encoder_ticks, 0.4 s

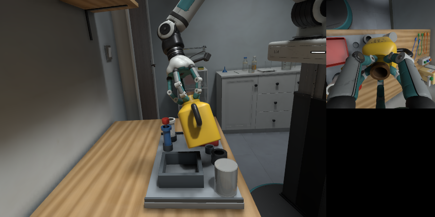R joints 5 42 96 38 57 -45, 603 85 246, -9 52 -85, 97 24 5, 37, tips 0 -26 145, 24 -8 145, 16 21 146, -16 22 146, -25 -8 145. Torso joints 814. Camera 803 677 415, -17 -94 -30, -97 21 -9
2102,2528,3140,2480,2694,1537,37,0,-26,145,24,-8,145,16,21,146,-16,22,146,-25,-8,145,814

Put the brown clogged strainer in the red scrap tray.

1987,2533,3063,2275,2655,1800,22,0,1,130,-8,3,123,-7,-6,122,7,-9,120,9,2,122,814
